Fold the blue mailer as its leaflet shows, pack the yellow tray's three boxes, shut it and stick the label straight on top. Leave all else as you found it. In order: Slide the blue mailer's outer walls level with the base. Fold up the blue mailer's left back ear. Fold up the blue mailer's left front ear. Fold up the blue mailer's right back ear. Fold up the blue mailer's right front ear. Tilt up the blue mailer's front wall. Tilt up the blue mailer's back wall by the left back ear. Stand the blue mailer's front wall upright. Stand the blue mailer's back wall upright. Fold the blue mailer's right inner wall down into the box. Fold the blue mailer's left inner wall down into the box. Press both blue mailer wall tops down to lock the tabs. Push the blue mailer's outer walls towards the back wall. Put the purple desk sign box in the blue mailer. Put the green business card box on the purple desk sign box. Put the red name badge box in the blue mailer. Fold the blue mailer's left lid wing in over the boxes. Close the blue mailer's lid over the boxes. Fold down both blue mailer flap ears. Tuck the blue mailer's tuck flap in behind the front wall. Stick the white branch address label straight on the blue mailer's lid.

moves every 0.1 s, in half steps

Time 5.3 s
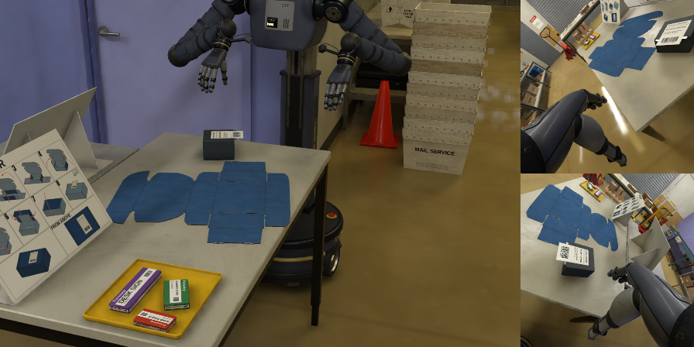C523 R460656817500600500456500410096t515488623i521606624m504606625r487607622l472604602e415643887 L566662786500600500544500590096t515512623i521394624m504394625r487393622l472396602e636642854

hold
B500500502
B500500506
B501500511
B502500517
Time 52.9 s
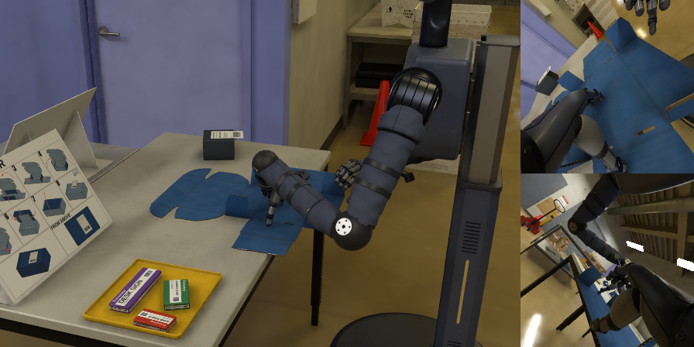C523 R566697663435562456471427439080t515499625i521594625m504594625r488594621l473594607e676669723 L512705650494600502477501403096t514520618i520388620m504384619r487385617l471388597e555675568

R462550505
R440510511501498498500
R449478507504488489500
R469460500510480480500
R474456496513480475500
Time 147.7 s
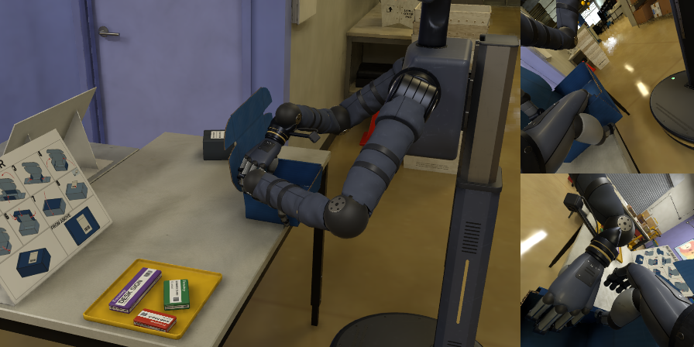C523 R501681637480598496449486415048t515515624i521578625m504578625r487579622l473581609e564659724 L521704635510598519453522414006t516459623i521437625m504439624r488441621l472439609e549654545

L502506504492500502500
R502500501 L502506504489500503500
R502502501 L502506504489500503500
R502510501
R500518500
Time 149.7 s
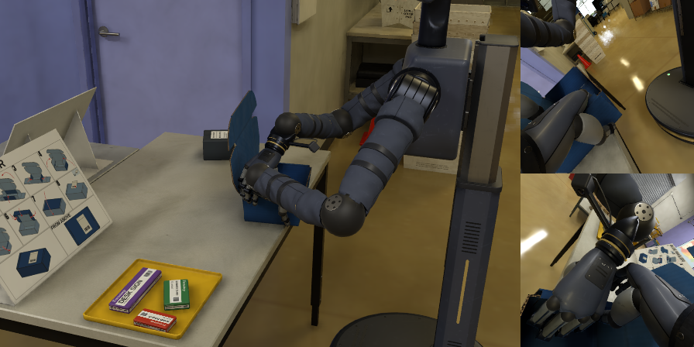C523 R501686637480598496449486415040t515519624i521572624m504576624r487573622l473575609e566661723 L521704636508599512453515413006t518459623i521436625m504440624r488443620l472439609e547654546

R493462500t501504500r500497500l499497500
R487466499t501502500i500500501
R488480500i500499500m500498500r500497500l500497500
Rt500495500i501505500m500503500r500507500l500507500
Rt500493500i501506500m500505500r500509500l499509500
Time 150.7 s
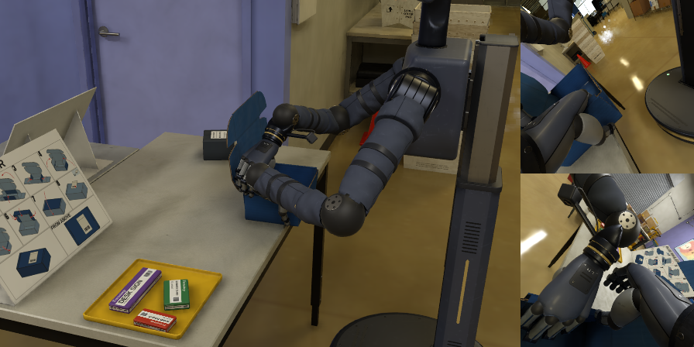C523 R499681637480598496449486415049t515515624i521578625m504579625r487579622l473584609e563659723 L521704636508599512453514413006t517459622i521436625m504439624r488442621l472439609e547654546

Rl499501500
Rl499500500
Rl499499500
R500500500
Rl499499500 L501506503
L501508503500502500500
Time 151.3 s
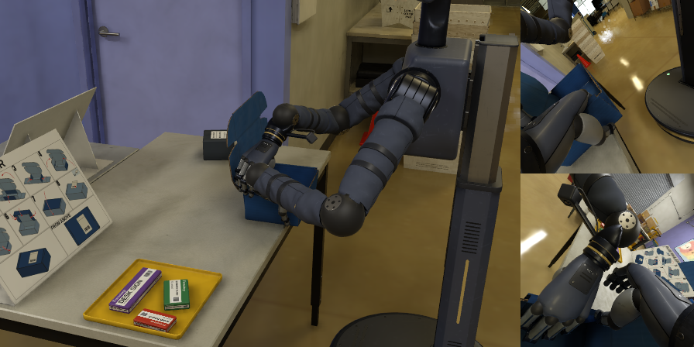C523 R499681637480598496449486415049t515515624i521578625m504579625r487579622l473583609e563659723 L521704636508599512453514413006t517459622i521436625m504439624r488442620l472439609e547654546

Rl499499500
R500500500l499499500
Rl500499500
hold
R500502500
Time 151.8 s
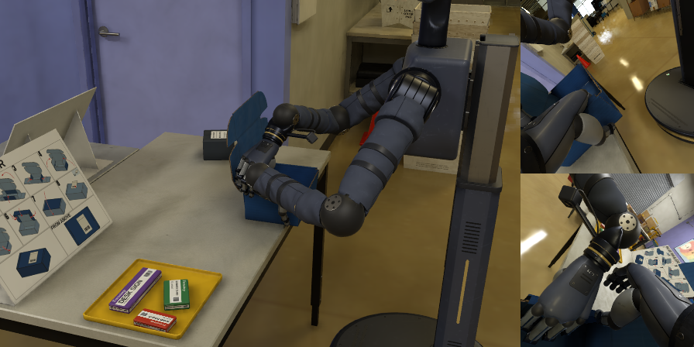C523 R499681636480598496449486415049t515515624i521578625m504579625r487579622l472582609e563659723 L521704636508599512453514413006t517459622i521436625m504439624r488442620l472439609e547654546

R501506498
R502512497
R501516498
R500518500
R500524500t500500501
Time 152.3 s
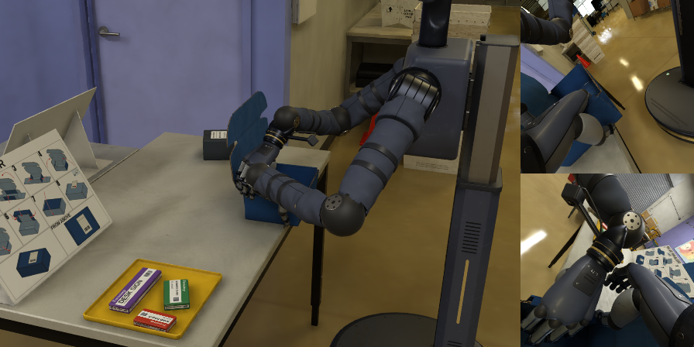C523 R500682636479598496449486415048t514515624i521578625m504579625r487579622l472581609e563659722 L521704636508599512453514413006t517459622i521436625m504439624r488442620l472439609e547654546

R498532499
R497538501 Lt498479490
R495544504t503501501
R494546506 L499508502
R494546506t505501501
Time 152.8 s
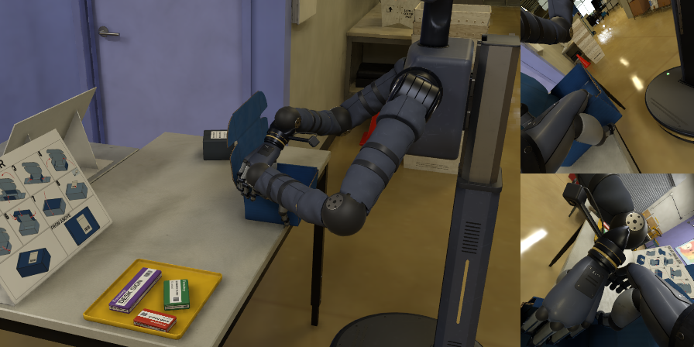C523 R500683635479598497449487415049t511515623i521578625m504579625r487579622l472581609e563659721 L522704636507599512453514413006t516460623i521437625m504439624r488442620l472439609e547654547

Rt506501502
Rt507501502
Rt508501502
Rt509501502
R494542506 Lt498486494i500510497m500503499
R494532506t510501502 Lt500497499i500502500m500501500r500501500
R495524504 Lt500501500i500499500m500499500r500499500l500499500
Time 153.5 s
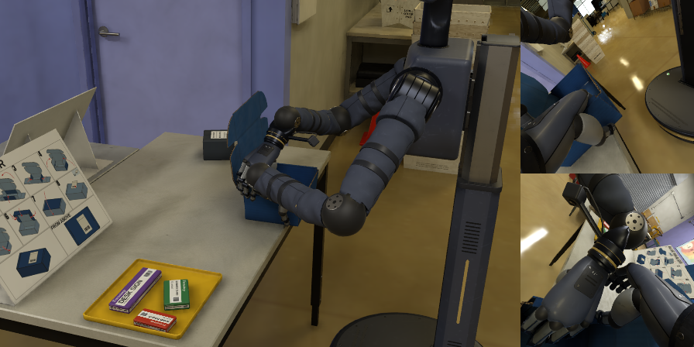C523 R500682635480598498449488415048t513516625i521578625m504579625r487579622l472581609e563659721 L522704636508599512453514413007t516460623i521437625m504440624r488442620l472439609e547654547

Rt510501501 L499506502t500502500i500497500m500497500r500497500l500497500
L499504502t499503500i500496500m500495500r500495500l500496500
R499526502t509501500 L499502502t499507500i500493500m500493500r500492500l500492500
R499522502 L499500502t499516501i500488501m500490501r500490501l500489500
R499512502 Lt499518501i500492500m500493501r500490501
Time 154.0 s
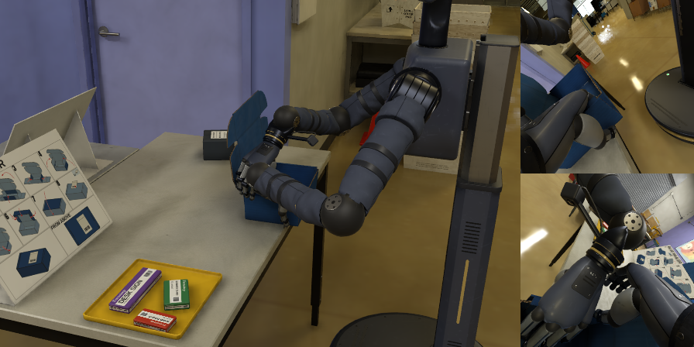C523 R500682636480598497449487415048t515516625i521578625m504579625r487579622l472581609e563659722 L522704637508599512452514413022t516468623i521429625m504432624r487434621l472431609e547654547

R499500502 Lt499518501i500497500
R500488500t507499499 Lt498515501i500503500
R499480502t502499499 Lt498513501
R499486502t495499499 Lt498511501r500499500
Rt493499500
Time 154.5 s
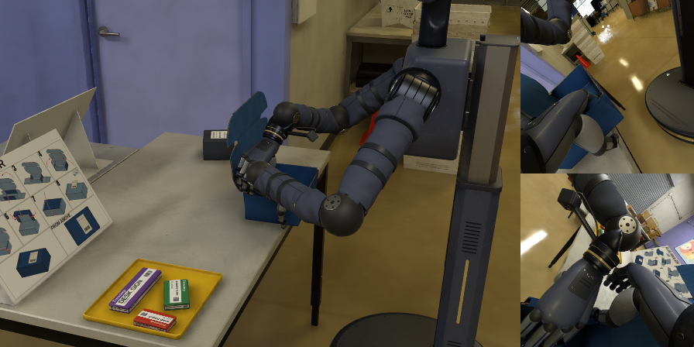C523 R500679636480598496449486415048t522516624i521578625m504579625r487579622l472581609e562658722 L522703637508599512452514413038t515481623i521428625m504428625r487428621l472426609e546654547

Lt499508501
Rt496500500 Lt499507501
Lt499506501
R500500500 Lt499509501i500496500m500496500r500496500l500496500
R511488525501494498500 Lt499512501i500494500m500493500r500494500l501494500
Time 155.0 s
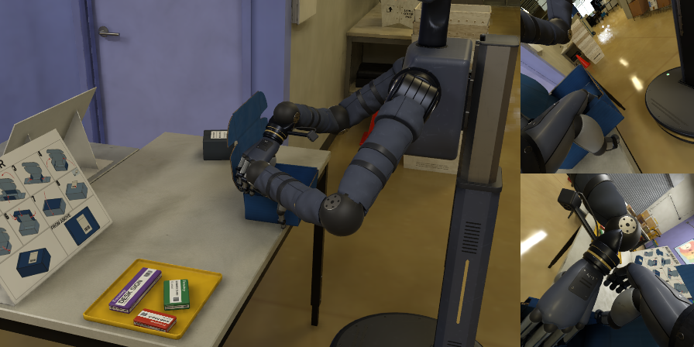C523 R500679636480598496450486415048t515515624i521578625m504579625r487579622l472581609e562658722 L522703637508599512452514413041t515482624i521426625m504426625r487425621l472424609e546654547

R524472561499484497500
R532474587498480496500 Lt499512501l500497500
R536490596499482495500
R539500595498484492500 L498486496501498498500t499510500
R540504593498484492500 L496456495500492500500
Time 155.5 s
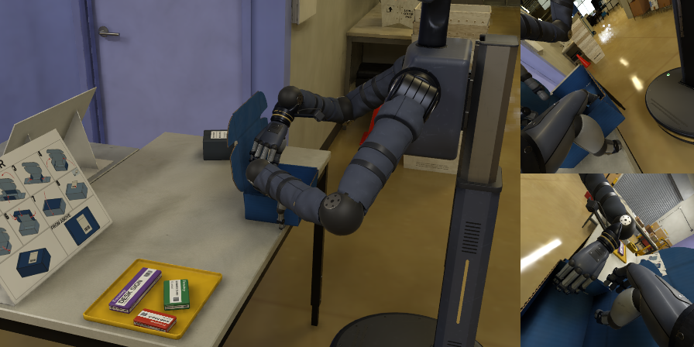C523 R510675660485598491463486408048t515515624i521578625m504579625r487579622l472581609e570656742 L521700637508599511454514413056t514493625i521422625m504421625r487421621l472420609e546654546

R543504593498482492500 L495432504502490501500t500498499
R549504594498482492500 L494424510502488501500t501492500
R552508593498484492500 L491424515502488501500
R550510592498484492500 L487428518500490500500t500494500
R539516572498484492500 L481448533500490500500
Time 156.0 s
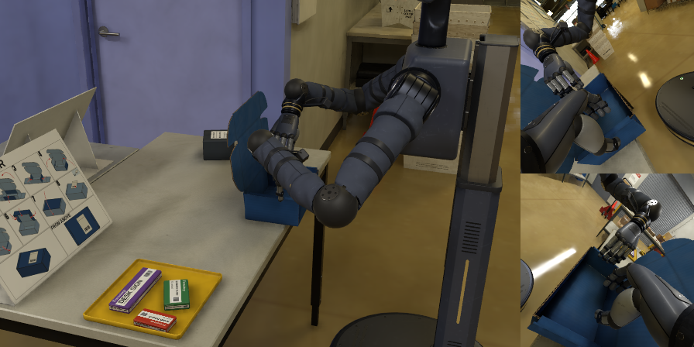C523 R523677684492599488477486404048t515515624i521578625m504579625r487579622l472581609e586654761 L519681640505599513463514408049t515486625i521422625m504421625r487421621l472420609e543648545

R526520546498486492500 L472472551500492500500
R515520525500490493500 L477494547500496500500
R508516514499494495500 L487506525
R504508505 L497510505
R502502501 L501506498
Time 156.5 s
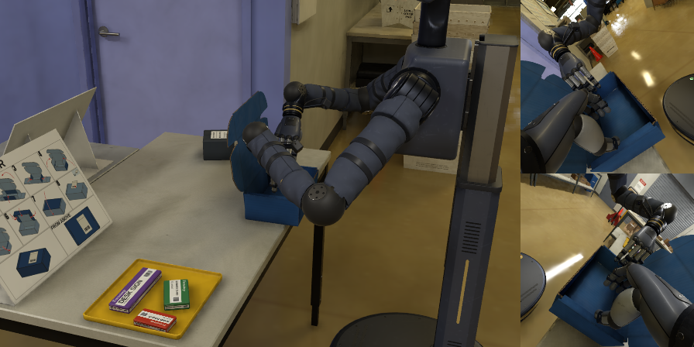C523 R526680689497599486482485403048t515515624i521578625m504579625r487579622l472581609e591654764 L515680648505599513465514407048t515485624i521422625m504421625r487421621l472420609e537651553

hold
hold
R500508500 L499508502
R500516500 L499516502
R501520498 L501520503
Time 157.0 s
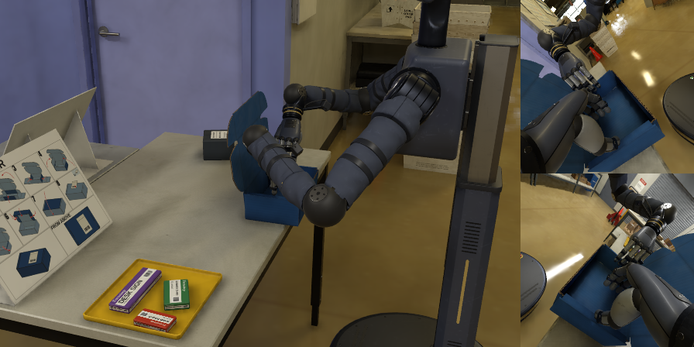C523 R526682689497599486482486403048t515515624i521578625m504579625r487579622l472581609e591654764 L515682648505599513465514407048t515485624i521422625m504421625r487421621l472420609e538652553

R499518497 L502520504
R500524496 L502524504
R497530493t501500500 L501530505
R497536493 L500538504
R496542495t502500501 L500542504t502500501
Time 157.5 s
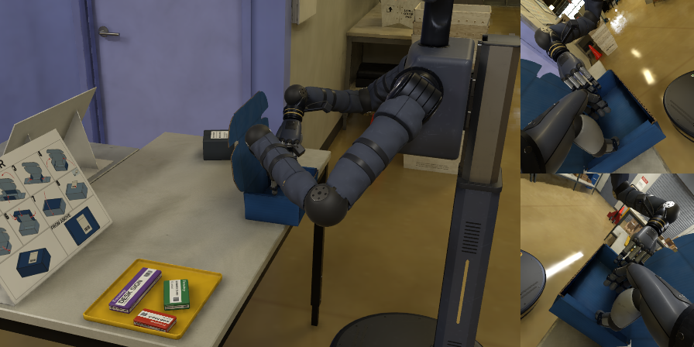C523 R526683688496599488482487402048t513515623i521578625m504579625r487579622l472581609e590655763 L515683649503599512466512407047t514484623i521422625m504421625r487421621l472420609e538652554

R497544498 L500546504
R497544498t503500502 L498546503
R497544498
Lt503500502
R497546498493500496500t503499502
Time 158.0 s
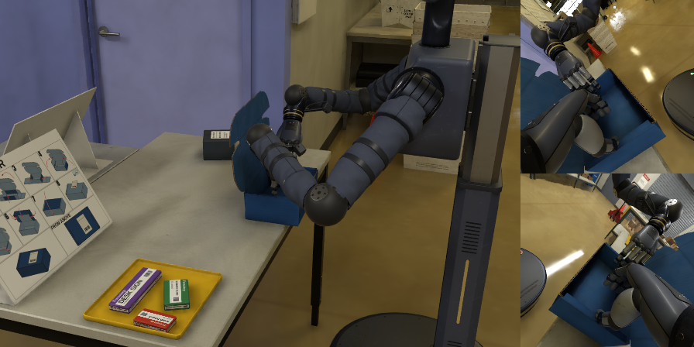C523 R526683688496599489482489402048t514516623i521578625m504579625r487579622l472581609e590655763 L515683649501599510466510407048t514485623i521422625m504421625r487421621l472420609e537652555

Rt503499502
hold
R498550499t504499502 L501550503
R498556499t504499502 L500556504t503501502
R498560499 L500560504
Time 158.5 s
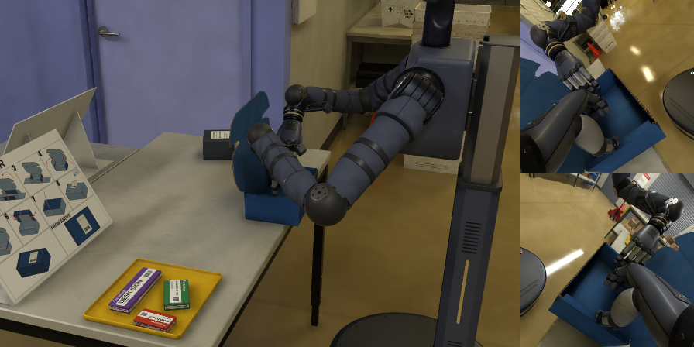C523 R526683687495599490482489402048t514515624i521578625m504579625r487579622l472581609e590655763 L515683650501599510466510407049t514485624i521422625m504421625r487421621l472420609e537653555

R498564499 L501564503
R486508503499500497500t505499502 L486508503499500497500
L485508502t504499502
Rt505498501 Lt504500501
Rt499499500 Lt499501500
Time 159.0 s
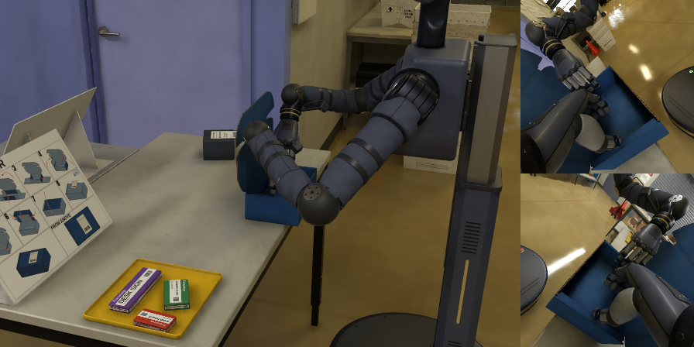C523 R524683688497600492482491402048t518516626i521578625m504579625r487579622l472581609e588654763 L513683650501600508466508406047t518484626i521422625m504421625r487421621l472420609e535652556

Rt497499499 Lt497501499
R501506503 L500506496t499501499
R505496512491500499500t500499499 L501496487509500493500
R513486522487498499500t499499500 L504486474512500491500
R517490531488498500500 L500490465510500494500
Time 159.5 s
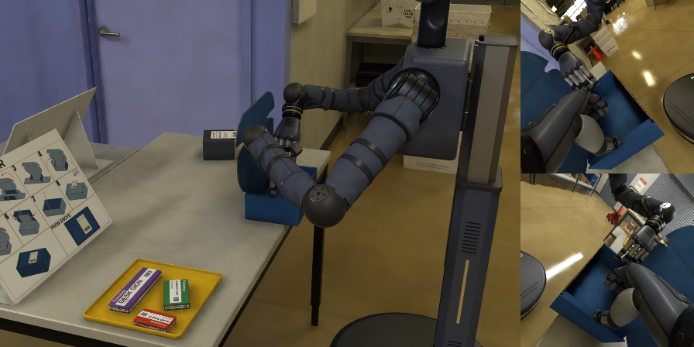C523 R526681691497599485483485403049t516514625i521578625m504579625r487579622l472581609e592654764 L514681647505599514466515407048t515485625i521422625m504421625r487421621l472420609e538652552

R514506531t499500500 L495506465
R506528522 L494528478
R501542510 L496542491
R499548502 L498546499
R501540498t500501500 L500542500
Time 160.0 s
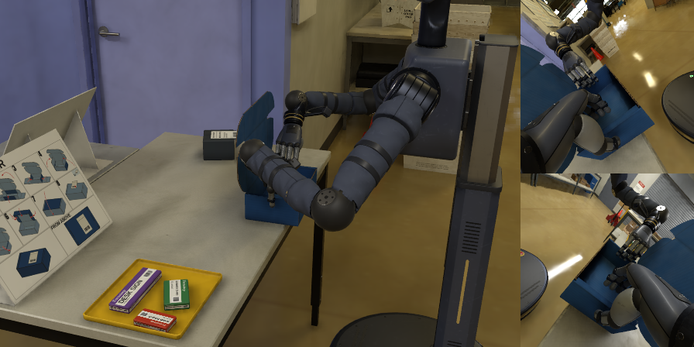C523 R527689695497599484483483403049t515515625i521578625m504579625r487579622l472581609e597656766 L513688643505599515466516407048t515485625i521422625m504421625r487421621l472420609e542652549

R501524498 L502524501
L502508501
R500502500
hold
L502502501
R499500495 L501502505
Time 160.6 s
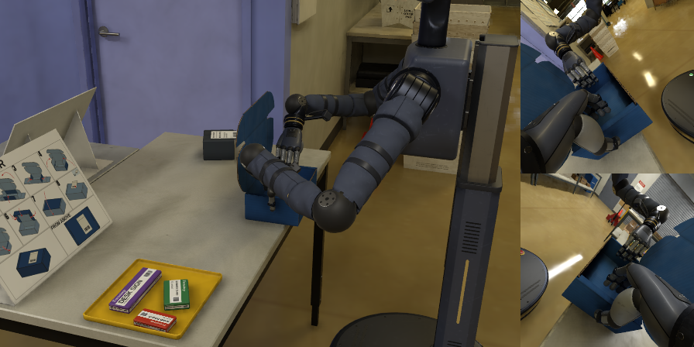C523 R527692694497599484483484403048t516515625i521578625m504579625r487579622l472581609e598657765 L513692643505599515466516407048t515485625i521422625m504421625r487421621l472420609e543653549

R498500492 L503500511
R496500491 L503500511
R493502491 L498500511
R482500499500502500500 L481500512500502500500
R465500507t499502499 L463502515t499497499
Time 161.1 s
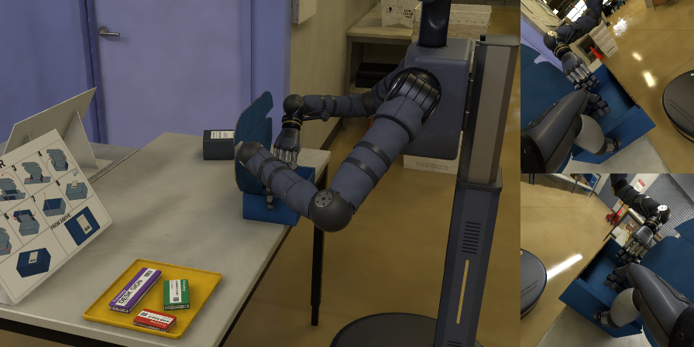C523 R525691693497599484482484403051t516513625i521578625m504579625r487579622l472581609e595657764 L511691646505599515465516408051t516488625i521422625m504421625r487421621l472420609e541654552

R447502515500502500500 L445502518500502500500
R441502516500502500500t499503499 L437500521500504500500t499496499
R447500515500502500500t499504500 L443500517t499495500
R461500511500502500500t499504500 L460500513500502500500
R481500505t499505500 L480500507t499495500
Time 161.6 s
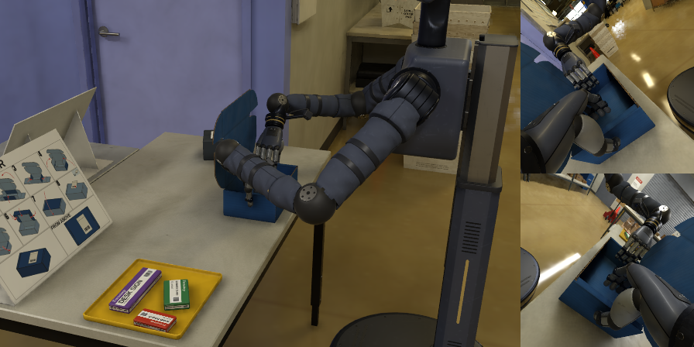C523 R512692697497599484480484403050t515513624i521578625m504579625r487579622l472581609e587656760 L498692650506599515463516408049t515486624i521422625m504421625r487421621l472420609e534655562

R495500501 Lt499495500
Rt499505500
hold
R502500501t499505500 L498500499t500495500
R503494511503500499500 L493494491497500501500
R503484518505500499500 L492484486
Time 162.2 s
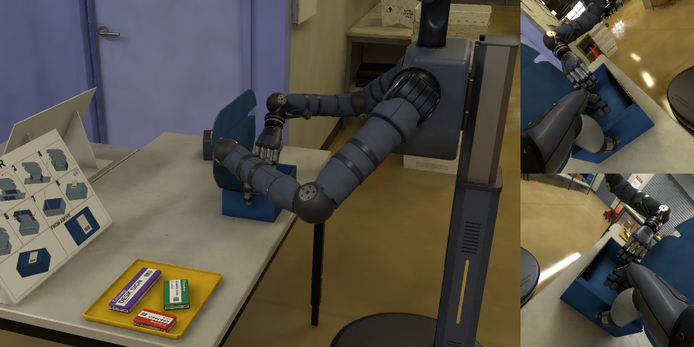C523 R512691698497599485480485403048t514516624i521578625m504579625r487579622l472581609e587656760 L497691649506599514463515408047t515484625i521422625m504421625r487421621l472420609e533655563

R505460515 L497460486497500501500
R510440506t501499500 L506440490t500501500
R513430501t501497500 L511430493t500503500
R514438499 L513436494
R510462499 L508462495t500503500
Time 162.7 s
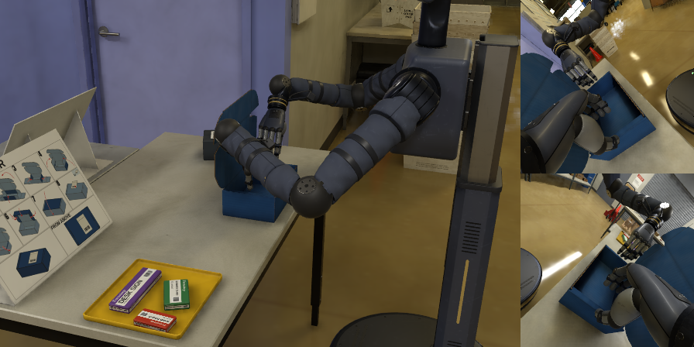C523 R514678700497599487480487403047t515517624i521578625m504579625r487579622l472581609e586650764 L498678647505599513463514408046t515483624i521422625m504421625r487421621l472420609e531650560

hold
hold
hold
hold
R500494512495498513500t500494500i500505500m500505500r500505500l500505500 L487504467498486499500t500505500i500495500m500495500r500495500l501495500
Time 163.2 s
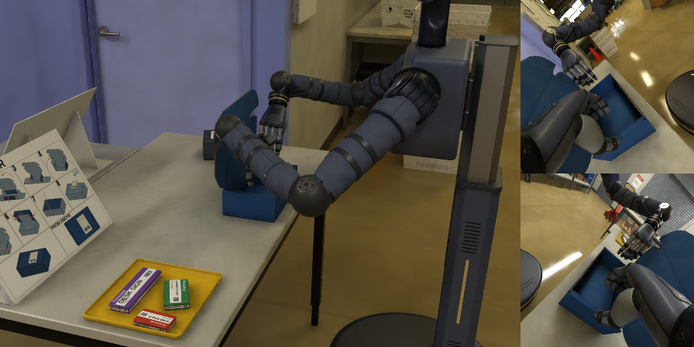C523 R515675700497599487480486403048t515516624i521578625m504579625r487579622l472581609e586650764 L498675646506599513463514408048t515485624i521422625m504421625r487421621l472420609e531649559

R496488523489494526500t500493500i500506500m500506500r500507500l500506500e535502519 L473510433498470499500t500510500i500490500m500491500r500490500l501493501
R495486527488492532500 L467510415498464499500
R496486526485490533500 L466510417497464498500
R495488527485490533500 L465512419496464500500l500497499e536470443
R493490531486492531500 L464512420496462500500e534466446
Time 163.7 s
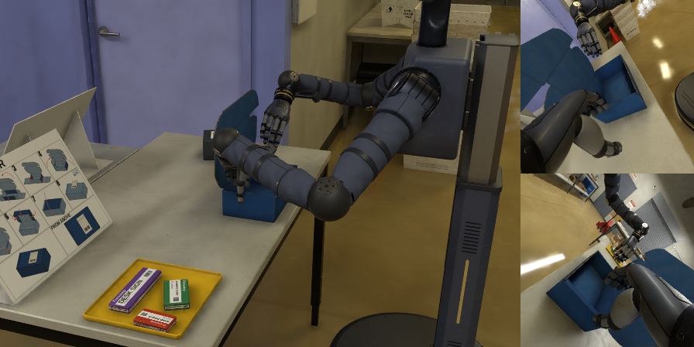C523 R513671706472592474493471405060t515509624i521584625m504584625r487586622l472587609e596652768 L490678626503599511493512401067t514494624i521412625m504413625r487412621l473412610e540643544

R494490526487492530500 L460508423497462498500
R494488526486492531500 L457508423497464498500
R494488526486492531500 L453508426496464500500
R495490527488492532500 L450506428496464500500
R494492526488490532500 L446504431497464498500
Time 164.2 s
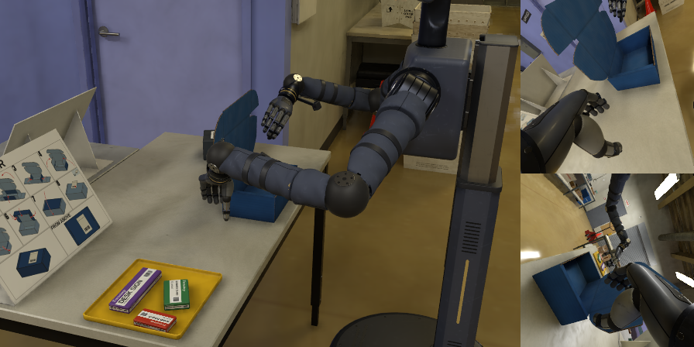C523 R510667713449576461511460409060t515509624i521584625m504584625r487586622l472587609e604656768 L477680605501600509528508404067t514495624i521412625m504412625r487411621l473411609e547636535

R494490526486490531500 L445506432497464498500
R492490525486492531500 L445506432496464500500
R491490527486492531500 L445504432496464500500
R493490528487490530500 L446504431496464500500
R493490528489492531500 L443504431496464500500
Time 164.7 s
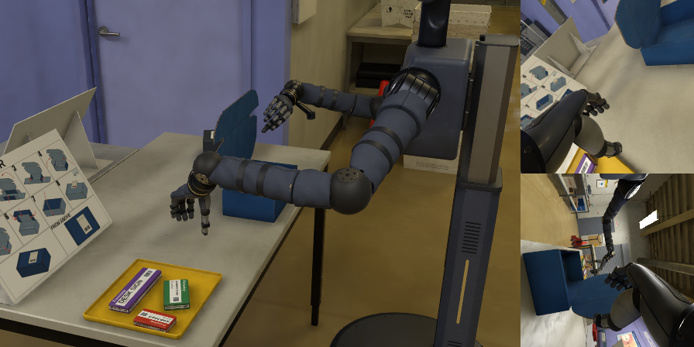C523 R508664720434553447531455416060t515509624i521584625m504584625r487586622l472587609e605662764 L462681587500600506559505419067t514495624i521412625m504412625r487411621l473411609e547634533

R492492525488492532500 L443504431496464500500
R491492523487492530500 L445504432496464500500
R494494515492494518500 L445506432496464500500
L445506432496464500500
L446504431496464500500e476496516
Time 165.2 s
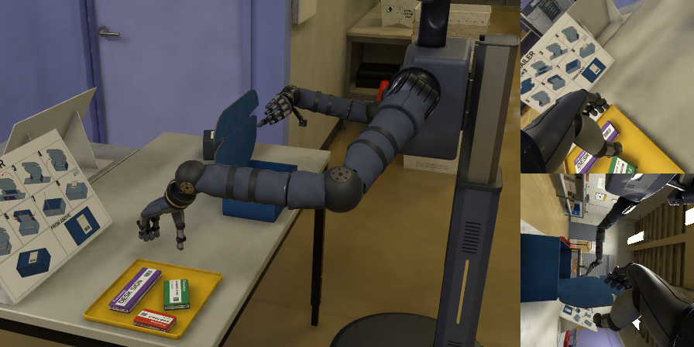C523 R506661725428534439545456422060t515509624i521584625m504584625r487586622l472587609e603664760 L447683568500600503582502443067t514495624i521412625m504412625r487411621l473411609e543635537

L445504432496464500500
L443502431496462500500
L448504439496466500500
L467502462497480501500
L489500487
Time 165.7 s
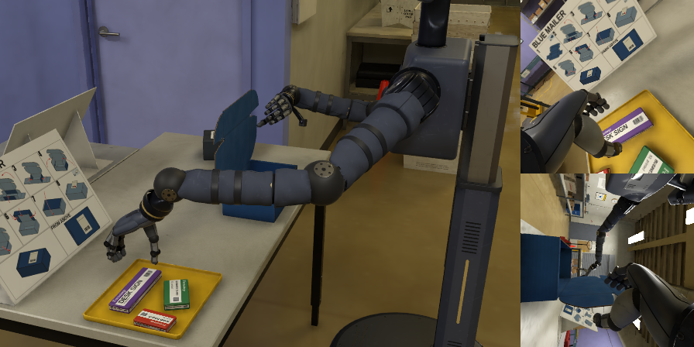C523 R506661725428534440545456422060t515509624i521584625m504584625r487586622l472587609e603664760 L433684552501600500595500470067t514495624i521412625m504412625r487411621l473411609e535634544

R503500499
hold
hold
hold
L497532501i500499500m500499500
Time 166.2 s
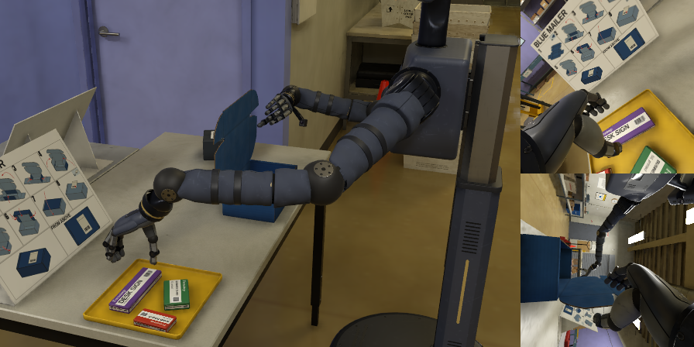C523 R506661725428534440545456422060t515509624i521584625m504584625r487586622l472587609e603664760 L433684551500600500595500470067t514495624i521412625m504412625r487411621l473411609e535634543

L495564501
L496578502
L497572501
L500552500
L502530501
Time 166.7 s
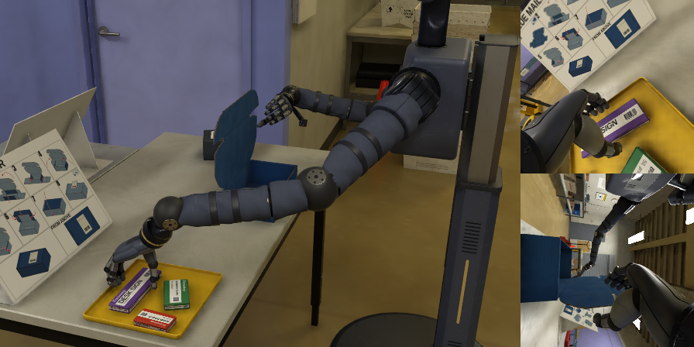C523 R506661725428534440545456422060t515509624i521584625m504584625r487586622l472587609e603664760 L432700552500600500595500470068t514495624i521411625m504412625r487411621l473411609e532641550

L500512500
L500504500
hold
hold
Lt501492500i500509500m500508500r500509500l499506500
Lt501488500i500512500m500512500r500512500l499510500
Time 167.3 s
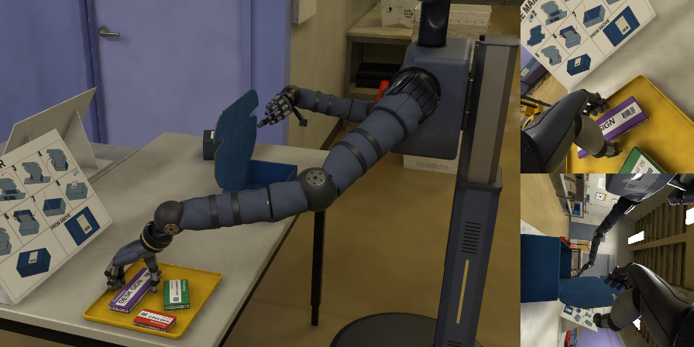C523 R506661725428534440545456422060t515509624i521584625m504584625r487586622l472587609e603664760 L432702551500600500595500470066t515494624i521413625m504413625r487413621l473412610e532641550

Lt500488500i500512500m500512500r500512500
Lt500499500i500501500m500500501r500505500
Lt500495500i500502500m500499500r500504500l500503500
Lt501486498i500506499m500502499r500501500
Lt501477496i500512498m500507498r500503500l500503500
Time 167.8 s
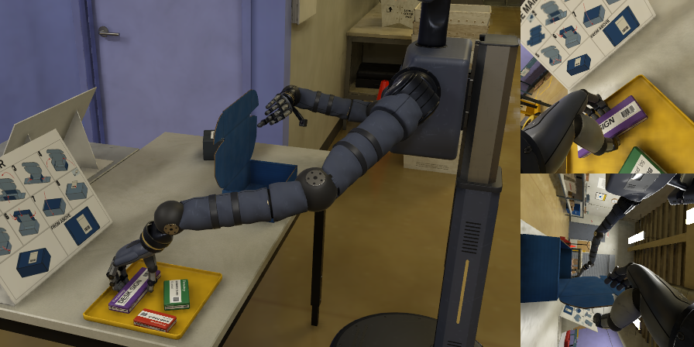C523 R506661725428534440545456422060t515509624i521584625m504584625r487586622l472587609e603664760 L433702551500600500595500470047t515484625i521422625m504421625r487423622l472423609e532641550

Lt501480496
Lt501479496i500513498m500507499r500504499l500503500
hold
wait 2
L502476504
L508434507
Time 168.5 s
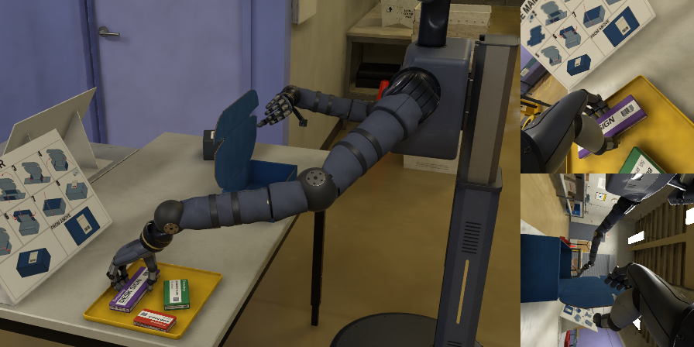C523 R506661725428534440545456422060t515509624i521584625m504584625r487586622l472587609e603664760 L433702552500600500595500470045t516483624i521423625m504423625r487424621l472426609e533641549

L517406515
L530402527e534460446
L543414542t500478495m500505499r501503500
L554428551
L562446560
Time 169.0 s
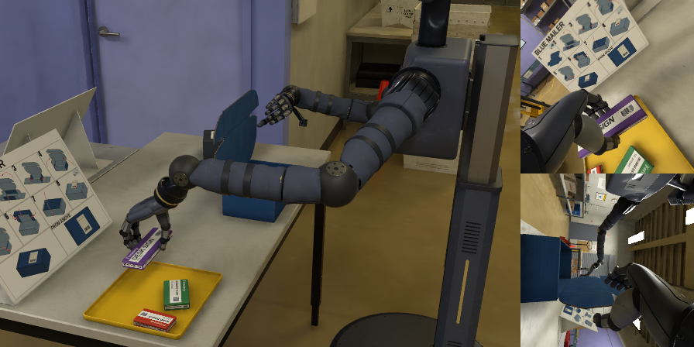C523 R506661725428534439545456422060t515509624i521584625m504584625r487586622l472587609e603664760 L442678560500600499595500470044t516483624i521423625m504423625r488424622l472426609e542631536

L570468567
L575486573
L577496574
L577498574
L575500573
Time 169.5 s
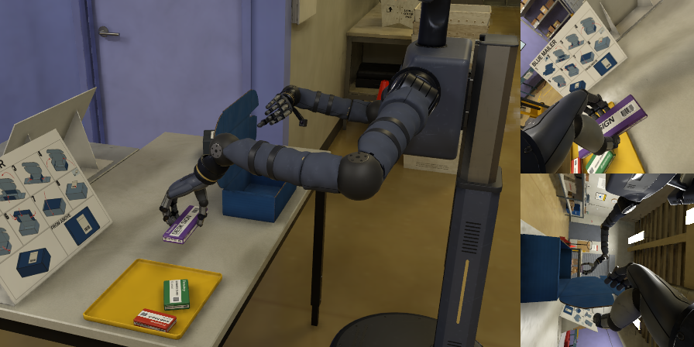C523 R506661725428534439545456422060t515509624i521584625m504584625r487586622l472587609e603664760 L462674579499600499595500470044t516483624i521423625m504423625r488424622l472426609e552623527

L575500573
L575498573t499479496m500506499r500504499
L575498573
L577500574
L576500575
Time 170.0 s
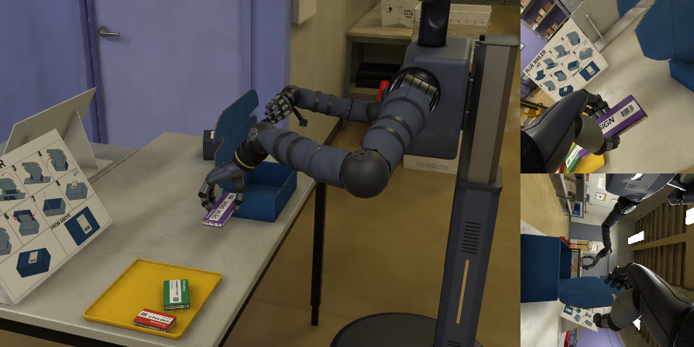C523 R506661725428534439545456422060t515509624i521584625m504584625r487586622l472587609e603664760 L480673597500600500595500470045t515483624i521423625m504423625r487424622l472426609e554622526

L574498574
L574498574e478546524
L574500574e472554535
L563500582
L543500593
